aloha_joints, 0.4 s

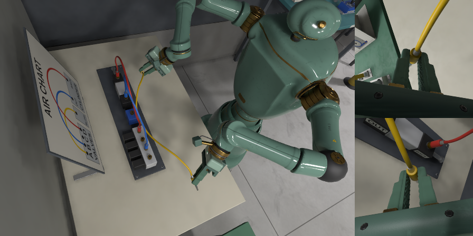R joints 116 30 -107 95 -148 99 -6, 642 -193 139, 56 -30 -77, 51 -61 60, 14. L joints 117 47 -108 100 -149 92 -12, 639 312 140, 57 31 -76, -49 -62 -61, 14. Torso joints 253. Base. Camera 899 412 875, -35 -40 -85, -90 41 18
[2.039, 0.822, -1.881, 1.748, -2.595, 1.607, -0.212, 0.12, 2.023, 0.516, -1.859, 1.659, -2.588, 1.731, -0.101, 0.12, 0.253, 0.000, 0.000, 0.000]

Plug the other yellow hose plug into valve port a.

[1.900, 0.816, -1.713, 1.681, -2.558, 1.351, -0.053, 0.00, 1.894, 0.546, -1.699, 1.609, -2.613, 1.492, 0.039, 0.00, 0.253, 0.000, 0.000, 0.000]
